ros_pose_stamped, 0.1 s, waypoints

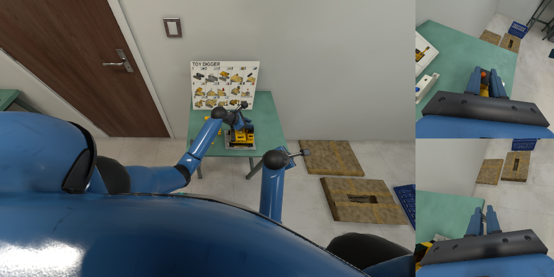R 443 -289 137, 49 -56 -67, -80 -59 -10, 13. L 583 -83 141, 39 -72 -58, -88 -48 0, 22. Base. Camera 94 17 761, 48 13 -87, 27 -96 0
right_pose: {position: {x: 0.4429, y: -0.2889, z: 0.1372}, orientation: {x: 0.806, y: -0.429, z: 0.382, w: 0.143}}
right_gripper: {position: 0.0133}
left_pose: {position: {x: 0.5834, y: -0.0826, z: 0.1412}, orientation: {x: 0.764, y: -0.451, z: 0.396, w: 0.235}}
left_gripper: {position: 0.0216}
base: {forward: 0.0000, left: 0.0000, turn_left: 0.000}

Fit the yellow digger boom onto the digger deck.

right_pose: {position: {x: 0.4464, y: -0.2779, z: 0.1385}, orientation: {x: 0.789, y: -0.468, z: 0.383, w: 0.112}}
left_pose: {position: {x: 0.5779, y: -0.0705, z: 0.1528}, orientation: {x: 0.763, y: -0.450, z: 0.398, w: 0.238}}
base: {forward: 0.0004, left: -0.0005, turn_left: 0.000}
